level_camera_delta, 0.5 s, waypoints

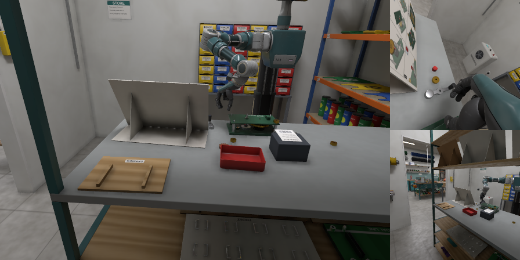R 155 339 1099, 2 100 -1, -69 2 72, 35, tips 15 22 125, 24 72 125, 6 72 125, -10 40 66, -21 39 59. Base. Camera 455, 1 39 92, 100 -2 0

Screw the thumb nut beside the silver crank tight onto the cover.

R415507526499379503499t500500500i500500500m500500500r500500500l500500500 B500500500
